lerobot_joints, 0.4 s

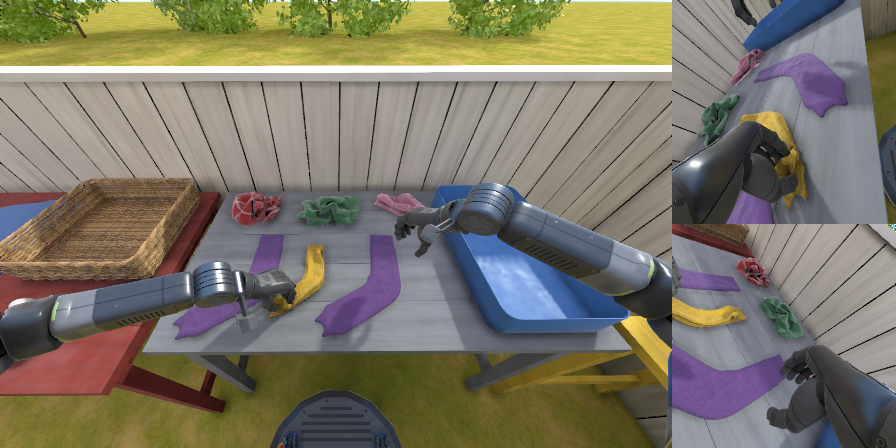R joints 66 58 -66 116 62 -63 28, 468 -193 933, 0 0 -100, 87 50 0, 50, tips 15 14 125, 21 80 125, 4 79 125, -13 80 122, -27 82 109. L joints 58 59 -87 121 49 -42 21, 371 147 797, 0 0 -100, -63 77 0, 24, tips 15 -26 124, 21 -65 125, 4 -64 125, -12 -63 122, -28 -70 109. Torso joints 293. Base. Head 0 43. Camera 94 0 1386, 70 0 -71, 0 -100 0
{"right_j1.pos": 65.5, "right_j2.pos": 58.1, "right_j3.pos": -65.7, "right_j4.pos": 116.3, "right_j5.pos": 61.7, "right_j6.pos": -63.5, "right_j7.pos": 27.8, "right_grip.pos": 52, "right_thumb_x.pos": 15.2, "right_thumb_y.pos": 14.1, "right_thumb_z.pos": 124.5, "right_index_x.pos": 20.9, "right_index_y.pos": 79.7, "right_index_z.pos": 125.4, "right_middle_x.pos": 4.3, "right_middle_y.pos": 79.1, "right_middle_z.pos": 125.5, "right_ring_x.pos": -12.7, "right_ring_y.pos": 80.1, "right_ring_z.pos": 121.7, "right_little_x.pos": -27.3, "right_little_y.pos": 82.0, "right_little_z.pos": 109.5, "left_j1.pos": 58.5, "left_j2.pos": 59.3, "left_j3.pos": -87.0, "left_j4.pos": 121.0, "left_j5.pos": 48.9, "left_j6.pos": -41.6, "left_j7.pos": 20.8, "left_grip.pos": 25, "left_thumb_x.pos": 15.4, "left_thumb_y.pos": -25.8, "left_thumb_z.pos": 124.4, "left_index_x.pos": 20.6, "left_index_y.pos": -65.3, "left_index_z.pos": 125.4, "left_middle_x.pos": 3.8, "left_middle_y.pos": -64.5, "left_middle_z.pos": 125.0, "left_ring_x.pos": -12.3, "left_ring_y.pos": -63.3, "left_ring_z.pos": 122.0, "left_little_x.pos": -27.5, "left_little_y.pos": -69.6, "left_little_z.pos": 109.4, "t1.pos": 293.1, "forward.pos": 0.0, "left.pos": 0.0, "turn_left.pos": 0.0, "pan.pos": 0.0, "tilt.pos": 43.0}

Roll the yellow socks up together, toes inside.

{"right_j1.pos": 65.6, "right_j2.pos": 58.0, "right_j3.pos": -65.7, "right_j4.pos": 116.3, "right_j5.pos": 61.7, "right_j6.pos": -63.5, "right_j7.pos": 27.8, "right_grip.pos": 53, "right_thumb_x.pos": 15.1, "right_thumb_y.pos": 14.3, "right_thumb_z.pos": 124.5, "right_index_x.pos": 20.8, "right_index_y.pos": 79.6, "right_index_z.pos": 125.4, "right_middle_x.pos": 4.3, "right_middle_y.pos": 78.9, "right_middle_z.pos": 125.5, "right_ring_x.pos": -12.6, "right_ring_y.pos": 80.1, "right_ring_z.pos": 121.7, "right_little_x.pos": -27.2, "right_little_y.pos": 82.2, "right_little_z.pos": 109.4, "left_j1.pos": 58.5, "left_j2.pos": 58.0, "left_j3.pos": -86.9, "left_j4.pos": 120.1, "left_j5.pos": 48.8, "left_j6.pos": -42.1, "left_j7.pos": 21.0, "left_grip.pos": 11, "left_thumb_x.pos": 15.4, "left_thumb_y.pos": -33.1, "left_thumb_z.pos": 124.5, "left_index_x.pos": 20.6, "left_index_y.pos": -57.5, "left_index_z.pos": 125.4, "left_middle_x.pos": 3.8, "left_middle_y.pos": -57.8, "left_middle_z.pos": 125.4, "left_ring_x.pos": -12.3, "left_ring_y.pos": -53.6, "left_ring_z.pos": 122.0, "left_little_x.pos": -27.6, "left_little_y.pos": -61.5, "left_little_z.pos": 109.4, "t1.pos": 293.0, "forward.pos": 0.1, "left.pos": 0.0, "turn_left.pos": 0.0, "pan.pos": -0.1, "tilt.pos": 43.0}
